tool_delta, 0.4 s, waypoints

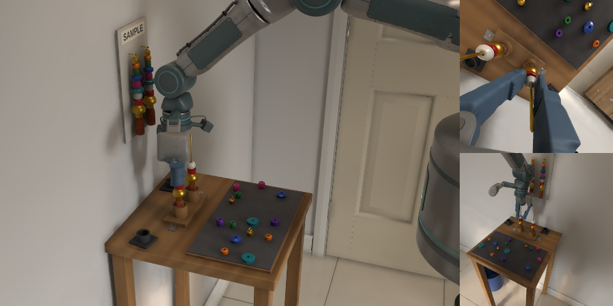R -116 693 1215, 0 100 -9, 2 -9 -100, 20. Base. Camera 1609, 0 45 89, 100 -1 0

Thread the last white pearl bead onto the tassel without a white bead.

R500500500500500500515 B500500500
